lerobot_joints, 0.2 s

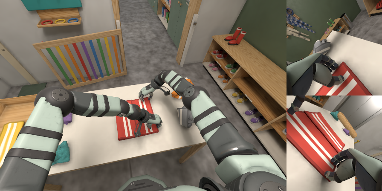R joints 80 9 47 27 15 -62 -118, 606 -116 25, 0 5 -100, -3 100 5, 28, tips 13 19 104, 18 60 105, 4 60 105, -11 60 102. L joints 94 0 48 88 9 -4 -87, 414 -124 27, 1 -4 -100, -2 100 -4, 29, tips 13 -19 104, 18 -60 106, 3 -60 106, -10 -61 102. Torso joints 747. Base. Head -10 52. Camera 130 -14 693, 60 -11 -79, -17 -99 0
{"right_j1.pos": 80.5, "right_j2.pos": 9.5, "right_j3.pos": 47.1, "right_j4.pos": 27.3, "right_j5.pos": 14.6, "right_j6.pos": -61.9, "right_j7.pos": -117.9, "right_grip.pos": 35, "right_thumb_x.pos": 12.6, "right_thumb_y.pos": 18.9, "right_thumb_z.pos": 104.2, "right_index_x.pos": 17.8, "right_index_y.pos": 60.0, "right_index_z.pos": 105.1, "right_middle_x.pos": 3.8, "right_middle_y.pos": 59.9, "right_middle_z.pos": 105.0, "right_ring_x.pos": -10.6, "right_ring_y.pos": 60.4, "right_ring_z.pos": 102.0, "left_j1.pos": 94.2, "left_j2.pos": -0.3, "left_j3.pos": 47.9, "left_j4.pos": 87.9, "left_j5.pos": 8.6, "left_j6.pos": -3.9, "left_j7.pos": -86.9, "left_grip.pos": 36, "left_thumb_x.pos": 12.7, "left_thumb_y.pos": -18.5, "left_thumb_z.pos": 104.3, "left_index_x.pos": 17.5, "left_index_y.pos": -60.0, "left_index_z.pos": 105.6, "left_middle_x.pos": 3.3, "left_middle_y.pos": -60.1, "left_middle_z.pos": 105.5, "left_ring_x.pos": -10.1, "left_ring_y.pos": -60.8, "left_ring_z.pos": 102.1, "t1.pos": 747.3, "forward.pos": 0.0, "left.pos": 0.0, "turn_left.pos": 0.0, "pan.pos": -9.9, "tilt.pos": 52.0}

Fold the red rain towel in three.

{"right_j1.pos": 78.4, "right_j2.pos": 7.6, "right_j3.pos": 46.0, "right_j4.pos": 22.3, "right_j5.pos": 12.8, "right_j6.pos": -64.6, "right_j7.pos": -117.1, "right_grip.pos": 36, "right_thumb_x.pos": 12.7, "right_thumb_y.pos": 18.6, "right_thumb_z.pos": 104.3, "right_index_x.pos": 17.8, "right_index_y.pos": 60.6, "right_index_z.pos": 105.3, "right_middle_x.pos": 3.8, "right_middle_y.pos": 60.0, "right_middle_z.pos": 105.0, "right_ring_x.pos": -10.6, "right_ring_y.pos": 60.4, "right_ring_z.pos": 102.1, "left_j1.pos": 93.7, "left_j2.pos": -0.5, "left_j3.pos": 47.6, "left_j4.pos": 87.5, "left_j5.pos": 8.4, "left_j6.pos": -3.5, "left_j7.pos": -87.1, "left_grip.pos": 36, "left_thumb_x.pos": 12.2, "left_thumb_y.pos": -18.3, "left_thumb_z.pos": 104.5, "left_index_x.pos": 17.5, "left_index_y.pos": -60.0, "left_index_z.pos": 105.6, "left_middle_x.pos": 3.4, "left_middle_y.pos": -59.9, "left_middle_z.pos": 105.0, "left_ring_x.pos": -10.2, "left_ring_y.pos": -60.7, "left_ring_z.pos": 102.1, "t1.pos": 747.4, "forward.pos": 0.0, "left.pos": 0.0, "turn_left.pos": 0.0, "pan.pos": -9.8, "tilt.pos": 52.1}
